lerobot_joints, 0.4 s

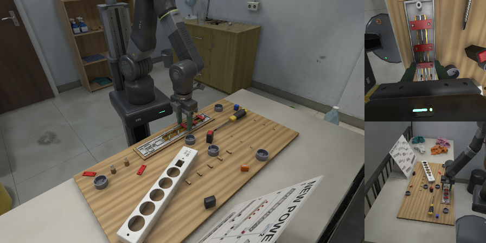R joints -19 32 115 1 33 -81, 403 53 44, 0 0 -100, 99 17 0, 50. Torso joints 424. Base. Camera 1012 -306 556, -71 41 -58, 52 86 -3
{"j1.pos": -19.4, "j2.pos": 31.8, "j3.pos": 114.8, "j4.pos": 0.5, "j5.pos": 33.4, "j6.pos": -80.7, "grip.pos": 46, "t1.pos": 424.1, "forward.pos": 0.0, "left.pos": 0.0, "turn_left.pos": 0.0}

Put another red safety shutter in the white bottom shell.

{"j1.pos": -18.9, "j2.pos": 29.5, "j3.pos": 114.2, "j4.pos": 0.5, "j5.pos": 36.3, "j6.pos": -77.6, "grip.pos": 51, "t1.pos": 424.1, "forward.pos": -0.1, "left.pos": 0.1, "turn_left.pos": 0.0}
